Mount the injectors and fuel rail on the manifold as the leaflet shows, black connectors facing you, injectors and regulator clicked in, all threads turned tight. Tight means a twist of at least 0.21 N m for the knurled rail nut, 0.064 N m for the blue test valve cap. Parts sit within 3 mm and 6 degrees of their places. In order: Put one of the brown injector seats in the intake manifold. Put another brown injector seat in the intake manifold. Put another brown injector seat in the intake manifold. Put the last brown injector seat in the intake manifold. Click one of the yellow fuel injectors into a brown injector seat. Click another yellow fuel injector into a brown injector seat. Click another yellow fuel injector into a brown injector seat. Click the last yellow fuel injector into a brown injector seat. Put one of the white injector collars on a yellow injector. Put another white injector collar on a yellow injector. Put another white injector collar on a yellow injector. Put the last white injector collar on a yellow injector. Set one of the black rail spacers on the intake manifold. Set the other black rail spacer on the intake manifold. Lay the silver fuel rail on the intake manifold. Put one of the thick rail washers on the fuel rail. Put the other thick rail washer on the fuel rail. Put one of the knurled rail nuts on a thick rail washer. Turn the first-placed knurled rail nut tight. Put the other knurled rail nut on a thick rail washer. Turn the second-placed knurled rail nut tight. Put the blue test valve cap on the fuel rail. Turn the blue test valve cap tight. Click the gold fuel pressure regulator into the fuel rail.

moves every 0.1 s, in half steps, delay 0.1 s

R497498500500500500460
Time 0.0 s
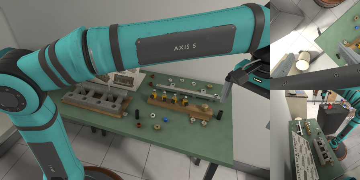C539 R567590334500600500437500578110

R498498509500498500460
R501500518500496500460
R504502542500492500460
R508504566500488500474
R512508586500484500500
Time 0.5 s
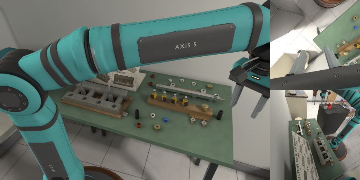C539 R567590339500600500435500576040

R514508597500482500500
R514510603500480500500
R514508603501480499500
R514510603501480499500
R515510603501480499500
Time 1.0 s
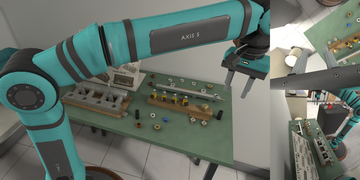C539 R571592360500600499425501566040

R516510605501480502500
R514508604501480502500
R515510604503482500500
R514510603502482499500
R516510603502480499500
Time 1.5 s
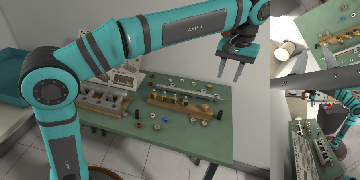C539 R575595383500600499416500554040

R515510604500480500500
R516508602500480500500
R514508597502482499500
R511508580502486499500
R508504558502490499500
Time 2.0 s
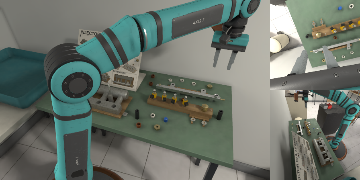C539 R579598405500600499409501541040

R503502536501494502500
R500500522501496502500
hold
R500498504502498499500
hold
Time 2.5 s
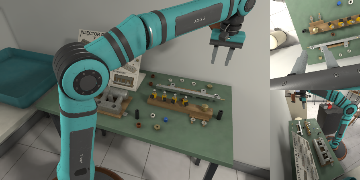C539 R580599412499600499407500537040

hold
hold
hold
hold
R496496500
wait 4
E490510
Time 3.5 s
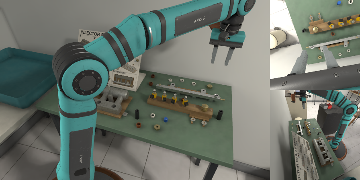C539 R580598412500600500407500537040

E465534
E431567
E401597
E385613
E388610
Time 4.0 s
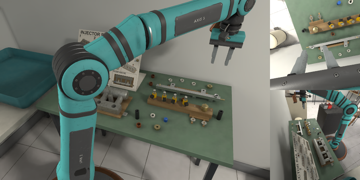C539 R580598412500600500407500537040

E409588
E444555
hold
hold
hold
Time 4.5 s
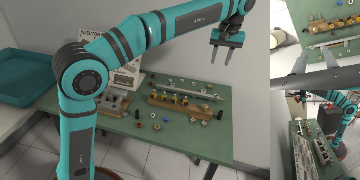C539 R580598412500600500407500537040

hold
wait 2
R493508503
R486524508
R473552519
R464578529
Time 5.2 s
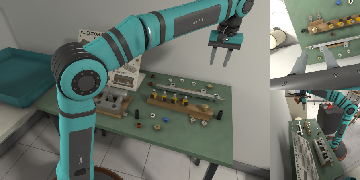C539 R579601413500600500407500537040

R454598537
R450610541
R448614544
R447616545
R448614544
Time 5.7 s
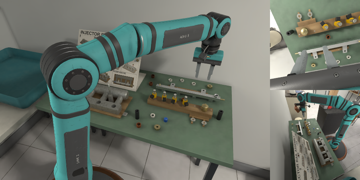C539 R569624422500600500407500537040

R448614542
R449612539
R454606537500500500500
R466586528
R481562516
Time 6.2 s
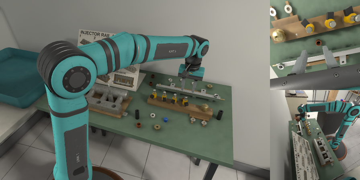C539 R559649431500600499407500537040

R490536506
R496518500
R497508499
hold
hold
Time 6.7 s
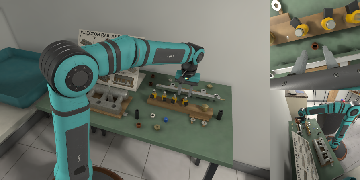C539 R557656432500600500407500537040

hold
R500506500
R501516502
R501530502
R500538500
R500534500
